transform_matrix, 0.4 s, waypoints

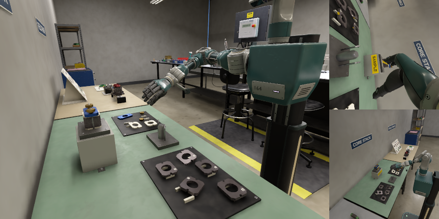R 463 -309 160, 73 -12 -67, 47 80 38, 96, tips 15 -12 123, 21 106 124, 4 106 125, -13 107 122, -28 104 102. Base. Camera 780 460 390, -43 -85 -31, -89 46 -3
matrix: -0.493 0.474 0.730 0.463 0.593 0.797 -0.117 -0.309 -0.637 0.375 -0.673 0.160; gripper: 0.096; thumb: 0.015 -0.012 0.123; index: 0.021 0.106 0.124; middle: 0.004 0.106 0.125; ring: -0.013 0.107 0.122; little: -0.028 0.104 0.102
base: 0.000 0.000 0.000

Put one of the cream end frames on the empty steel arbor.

matrix: -0.283 0.793 0.540 0.438 0.848 0.470 -0.246 -0.356 -0.449 0.388 -0.805 0.147
